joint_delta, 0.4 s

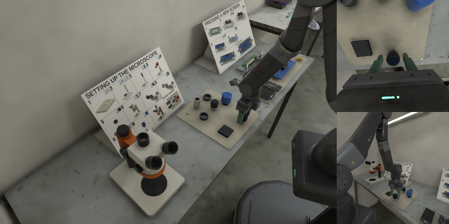R joints 17 43 114 0 22 7, 375 -167 826, 0 0 -100, -40 -91 0, 58. Torso joints 472. Base. Camera 443 575 1564, 25 -65 -72, -94 -33 -3

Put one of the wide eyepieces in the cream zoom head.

R501503499500498499460 B500500500
